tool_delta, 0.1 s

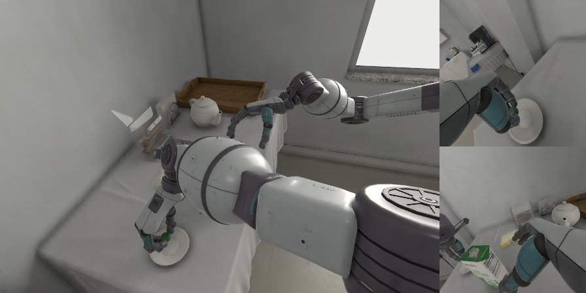R 48 492 607, -45 62 -64, -82 0 58, 101, tips 22 -3 153, 30 118 155, 5 118 155. L -209 595 325, 1 100 -1, 62 0 78, 17, tips 21 -36 153, 30 -74 154, 6 -72 154. Camera 1424, -6 65 76, 100 9 0

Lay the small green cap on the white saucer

R501500500500500500499t500500500i500500500m500500500 L502496513499501504485t502478493i500513495m500507497
